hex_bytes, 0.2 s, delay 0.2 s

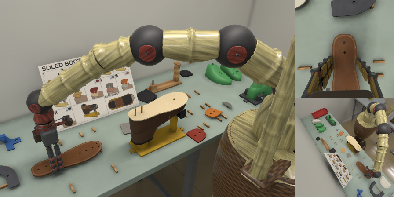R -338 806 748, 0 100 0, -54 0 84, 72. Base. Camera 835, 1 56 83, 100 -2 0

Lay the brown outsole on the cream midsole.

7AA7F065A7FD8068007F2800800800
